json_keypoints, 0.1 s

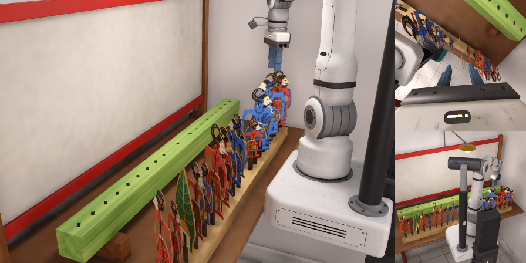R 308 -294 1146, 0 0 -100, 65 -76 0, 41. Base. Camera -90 1073 1468, 42 -82 -38, -89 -46 0
{"arm": {"points": [307.8, -294.0, 1266.3, 287.7, -270.7, 1146.3, 327.3, -317.2, 1146.2]}, "base": [0.0, 0.0, 0.000]}

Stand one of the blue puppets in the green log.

{"arm": {"points": [312.0, -288.6, 1265.1, 298.1, -272.3, 1145.2, 326.7, -303.1, 1145.0]}}
